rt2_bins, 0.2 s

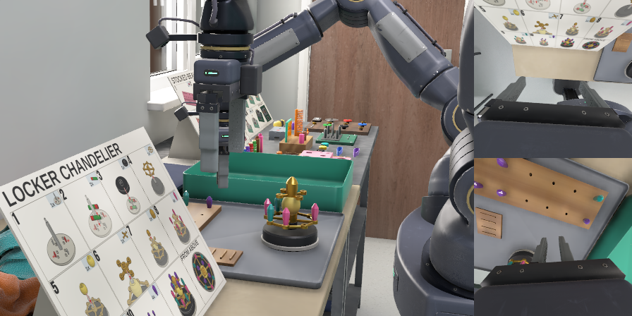R 550 -221 105, -1 0 -100, 39 -92 -1, 23. L 400 280 281, 0 0 -100, 0 -100 0, 110. Base. Camera 167 1071 461, 26 -94 -22, -96 -27 2

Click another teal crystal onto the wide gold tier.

0 158 107 123 128 128 128 201 128 128 128 128 128 128 0 128 128 128
